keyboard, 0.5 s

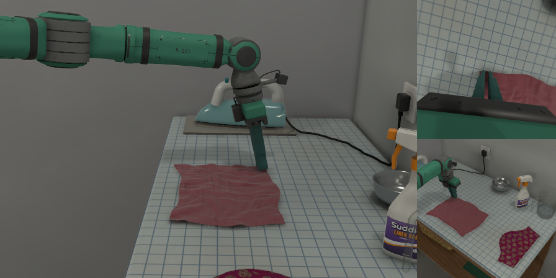R 134 445 1098, 21 98 2, 9 0 -100, 9. Camera 466, 0 33 94, 100 -1 0

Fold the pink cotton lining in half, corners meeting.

> a27 r27 s78 k1 j4 z19
